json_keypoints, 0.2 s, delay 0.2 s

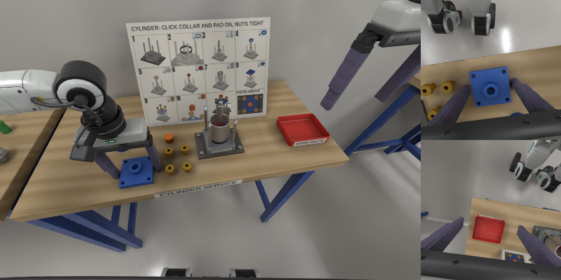R 455 -313 197, 0 0 -100, -21 98 0, 128. L 380 202 13, -1 0 -100, -19 98 0, 101. Base. Head 0 50. Camera 147 1 424, 64 1 -77, 1 -100 0
{"right": {"points": [455.5, -312.9, 316.6, 470.5, -385.0, 196.4, 439.6, -240.3, 196.8]}, "left": {"points": [380.7, 201.9, 132.8, 368.5, 261.4, 13.1, 391.5, 143.1, 12.6]}, "base": [0.0, 0.0, 0.000], "head": [0.009, 0.878]}

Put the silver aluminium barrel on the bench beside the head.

{"left": {"points": [383.9, 194.3, 173.1, 372.3, 253.7, 53.2, 396.3, 135.6, 52.9]}, "base": [-0.1, 0.0, 0.000]}
